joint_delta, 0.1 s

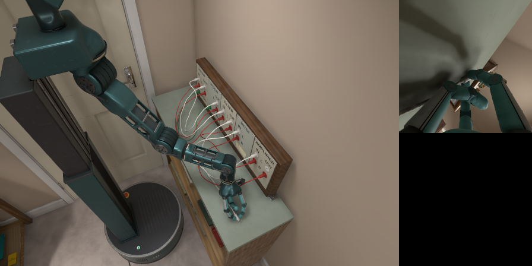R joints 40 31 52 -10 -77 57, 423 -435 858, -8 -78 -62, -7 -62 78, 21, tips 0 29 106, 11 6 152, -12 7 153. Torso joints 759. Base. Camera 151 -727 1864, 23 59 -77, 92 -39 -2

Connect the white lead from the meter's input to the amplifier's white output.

R501492537503468494485t500500500i483490489m518489489 B500500500
